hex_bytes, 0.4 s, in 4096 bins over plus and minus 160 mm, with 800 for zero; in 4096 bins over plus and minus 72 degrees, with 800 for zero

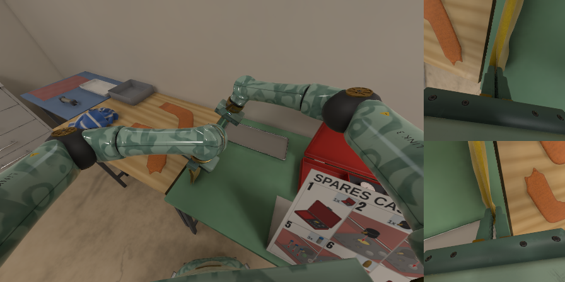R 35 438 475, -39 92 3, -83 -37 42, 7. L -64 438 282, -27 92 29, 83 37 -42, 2. Base. Head -5 48. Camera 1359, 0 74 67, 100 0 0

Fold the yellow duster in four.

7EC56D8AB800800800F297E5A8D8A2800800800FFF800800800800800
